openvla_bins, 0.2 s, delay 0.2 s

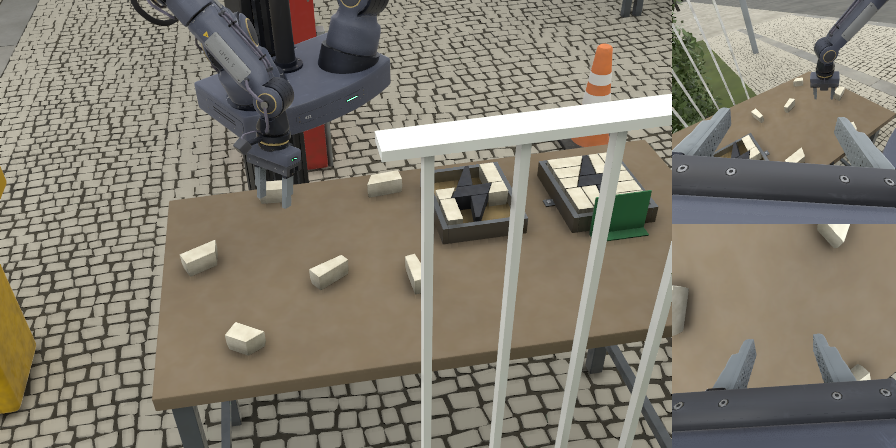R -133 -58 1619, -4 87 49, -80 -32 51, 60. L 170 -545 1697, -36 78 -51, -85 -5 52, 110. Base. Camera 1052, -7 -79 -61

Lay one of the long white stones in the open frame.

96 143 120 134 145 134 139 128 128 128 128 128 128 255 128 128 128
